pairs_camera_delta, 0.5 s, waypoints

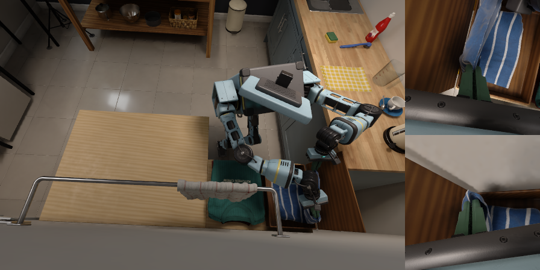R 550 386 906, 35 87 34, -94 32 14, 2. L 573 170 955, 7 79 61, -100 3 8, 3. Base. Camera 1131, 4 -42 -91

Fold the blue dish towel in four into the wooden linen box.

R: position x=-2 y=+2 z=+11 rotation rx=+1.7 ry=+0.3 rz=+0.4 grip=-2 | L: position x=-8 y=+4 z=+14 rotation rx=+0.5 ry=+1.2 rz=-2.5 grip=-3 | base forward=-1 left=+0 turn_left=+0.0
